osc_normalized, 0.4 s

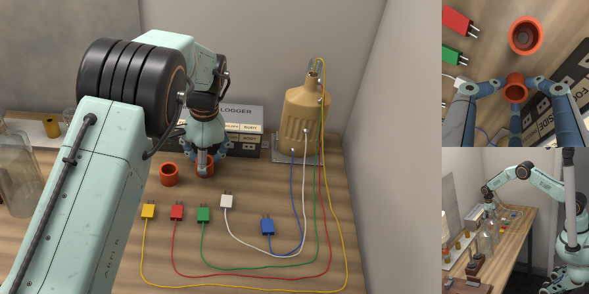R 604 53 34, 0 -1 -100, 96 27 0, 37, tips 0 -27 146, 23 13 146, -23 13 146. Base. Camera -41 -185 776, 67 21 -71, 33 -94 3

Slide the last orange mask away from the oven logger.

[-0.120, -0.153, 0.002, 0.000, 0.000, 0.000, 0.69, 0.000, 0.000, 0.000, 0.000, 0.000, 0.000, 0.000, 0.000, 0.000, 0.000, 0.000, 0.000]
